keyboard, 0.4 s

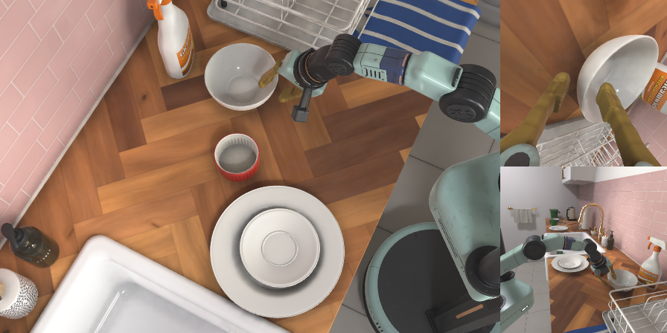R 6 1013 572, -50 84 22, -77 -54 34, 36. Camera 1992, -4 93 37, 100 5 0

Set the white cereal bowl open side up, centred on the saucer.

> a6 f18 w3
